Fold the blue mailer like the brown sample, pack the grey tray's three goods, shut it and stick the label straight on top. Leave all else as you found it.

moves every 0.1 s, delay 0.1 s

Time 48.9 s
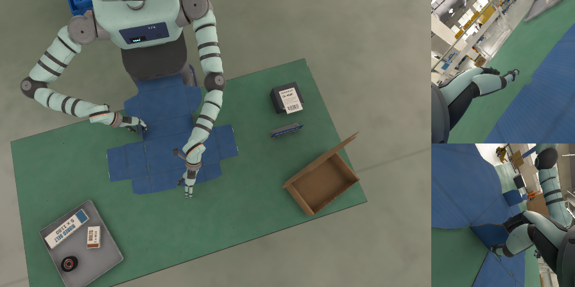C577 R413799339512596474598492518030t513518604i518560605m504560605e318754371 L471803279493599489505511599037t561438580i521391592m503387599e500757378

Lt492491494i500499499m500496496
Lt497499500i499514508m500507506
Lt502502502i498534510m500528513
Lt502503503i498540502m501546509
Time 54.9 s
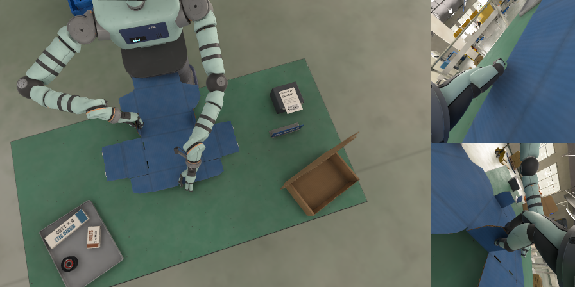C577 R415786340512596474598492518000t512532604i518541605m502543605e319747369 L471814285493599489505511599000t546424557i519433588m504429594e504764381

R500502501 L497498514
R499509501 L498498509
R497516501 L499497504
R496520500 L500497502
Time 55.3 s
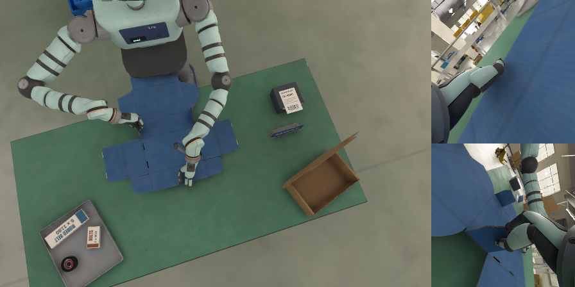C577 R414791340512596474598492519000t512532604i518540605m502543605e318749370 L470813288493599489505511599000t546424557i519432588m504429594e507766383

R496519500 L500496501
R498511500
hold
Rt507531483i497480489m502487492
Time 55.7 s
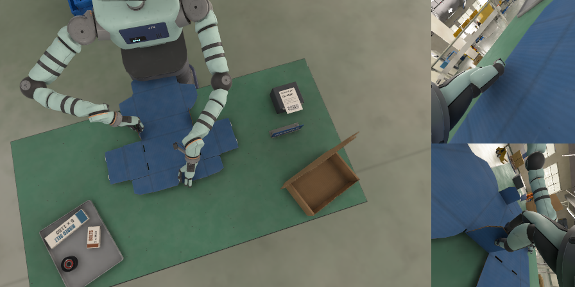C577 R413796339512596474598492519000t512532604i518540605m502543605e318752371 L470813288493599490505511599000t546424557i519432588m504429594e507765383

hold
R501499501t505524489i498485493m501490495
Rt501509498i499495498m500497499
Rt499500500i500501500m500501500
Rt500500499
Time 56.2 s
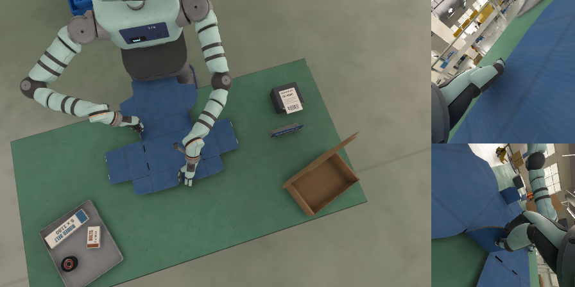C577 R413796339512596474598492519000t511530605i518540605m502543606e318753371 L470813288493599490505511599000t546424557i519432588m504429594e507765383

Rt500499499i500503500m500502500
Rt500499499i500504500m500503500
Rt501496500i500510500m500507500
Rt501490500i501518499m501512500
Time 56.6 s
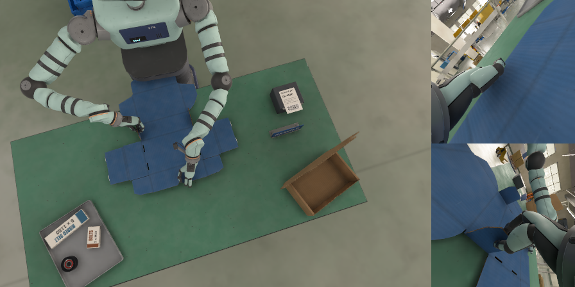C577 R413796339512596474598492518004t511527604i517541605m502546605e318753371 L470813288493599490505511599000t546424557i519432588m504429594e507765383

R500498502t501486500i500520500m501515500
Rt501484500i500520500m501516500
Rt500483500i500518500m500518500
Rt500483500i500516500m500518500
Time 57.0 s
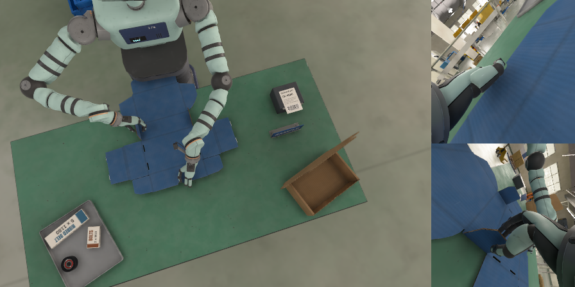C577 R413796339512596474598492518040t513512604i518565605m503564606e318752371 L470813288493599489505511599000t546424557i519433588m504429594e507765383

Rt500490500i500511500
Rt500496500
hold
hold
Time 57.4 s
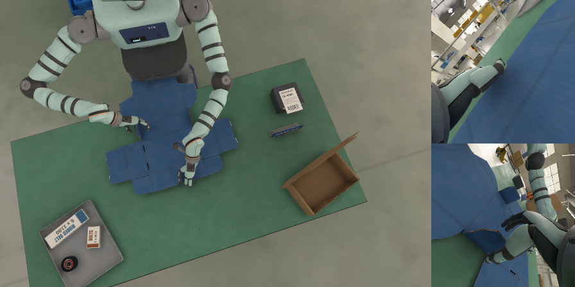C577 R413796339512596474598492518066t512500605i518578605m503579606e318752371 L470813288493599489505511599000t546424557i519433588m504429594e507765383

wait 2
R501496501
R501486501
R501475500
R507473497501501501500
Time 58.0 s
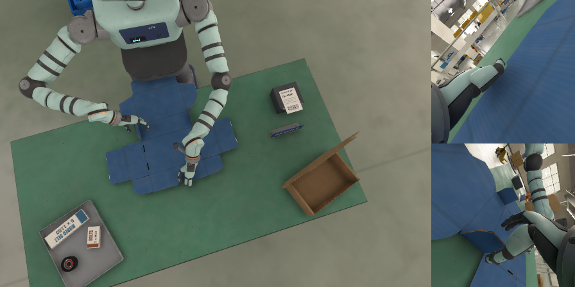C577 R413793339512596474598492518066t512500605i518578605m503579606e318751371 L470813288493599490505511599000t546424557i519433588m504429594e507765383

R514477492504502502500
R522487485507504503500
R527496481509505503500
R530499480509505503500
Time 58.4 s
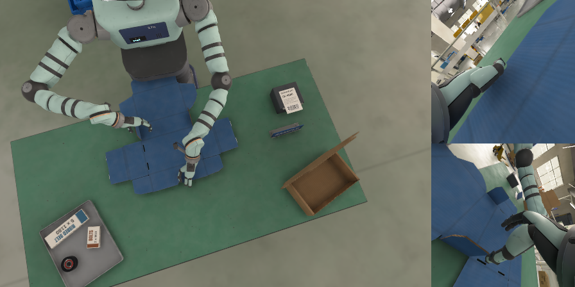C577 R422786333507598484599495513066t512500605i518578605m503579606e328747362 L470813288493599490505511599000t546424557i519433588m504429594e507765383

R530499480509505503500
R529501481509505503500
R526504483508505503500
R518512488505504502500
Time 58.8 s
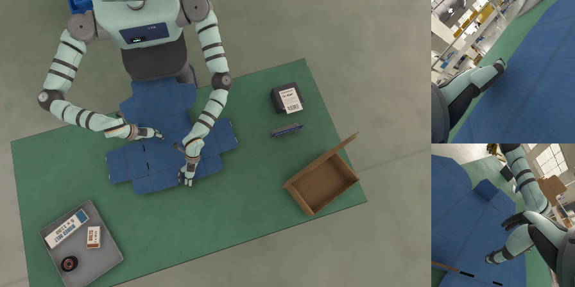C577 R434787325502600498600498505066t512500605i518578605m503579606e344747354 L470813288493599489505511599000t546424557i519433588m504429594e507765383

R510520494
R504525498500501500500
R500525500
R500525502
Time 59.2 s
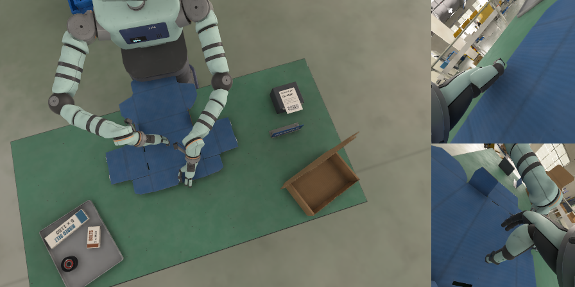C577 R437796323501600500600499503066t512500605i518578605m503579606e348751354 L470813288493599489505511599000t546424557i519433588m504429594e507765383

R500524501
R500521501
R500516501
R500512501
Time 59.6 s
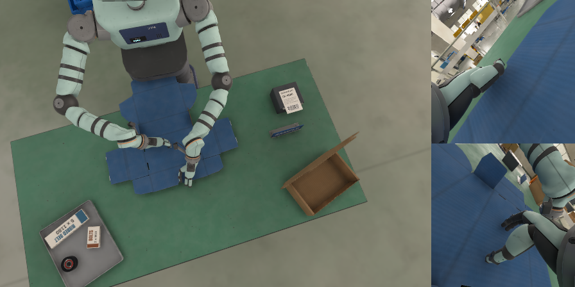C577 R437807323501600500600499503066t512500605i518578605m503579606e349759355 L470813288493599489505511599000t546424557i519433588m504429594e507765383

R500510502
R499510502500500500500
R499511501m501500500
R499510501
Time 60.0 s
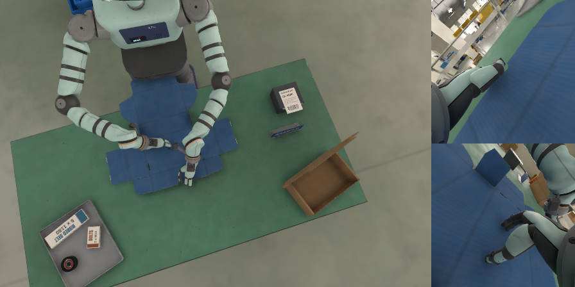C577 R437810323502600499600498503067t512499604i518578605m503578605e349761356 L470813288493599490505511599000t546424557i519433588m504429594e507765383

Rt501501500
R498509501t501502500
Rm502501501
L500497501500499500500
L502495506500496500500
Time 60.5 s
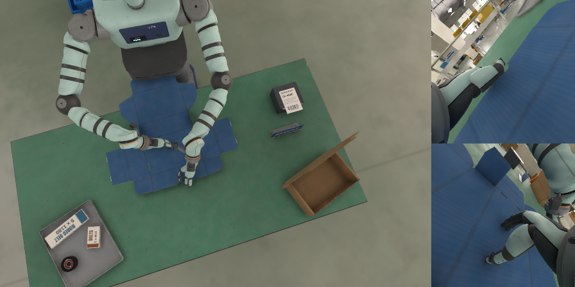C577 R437810323501600499600499503067t512499604i518579605m503578604e350761356 L470813289493599490505510599000t546424557i519433588m504429594e506765383

Rt501503501m501501502 L504493511499494500500e513500505
Rm501501502 L504490513499495500500
Rt501503501 L503487513500496500500
L500483512
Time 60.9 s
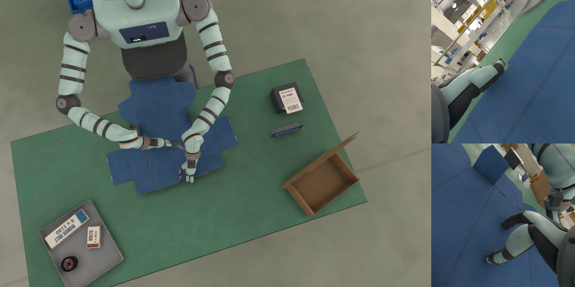C577 R437810323501600499600499503067t513499604i518579605m506579605e350761356 L471811292494599489498511599000t546424557i520431588m504429594e511765385

Rt501503501 L497480511
L495479514
Rm498500501 L495480518
L494483521
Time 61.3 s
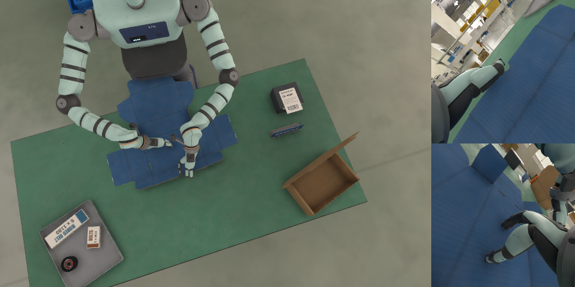C577 R437810323501600499600499503067t513499605i518579605m506579605e350761356 L470804298494599489496511599000t546424557i520430589m504429594e516764386

Rt500504500i500497500m497499500 L493486523
Rt500510500i500493500m497496500 L493491525
Rt500516500i500489500m498494500 L492495526
Rt500515501i500493501 L492499526
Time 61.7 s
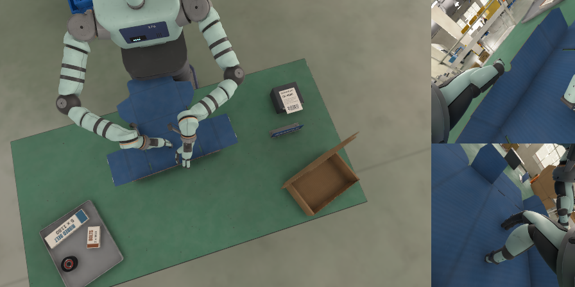C577 R437810323501600499600499503066t513500605i518576605m505579605e350761356 L468799308494599489496511599000t546424557i520430589m504429594e521765389

Rt500511501i500497501m499496501 L492503525
Rt499507500i499500500m499500500 L493507521
Rt499505500i499500500 L495509518
Rt499503500i499501500 L496510514
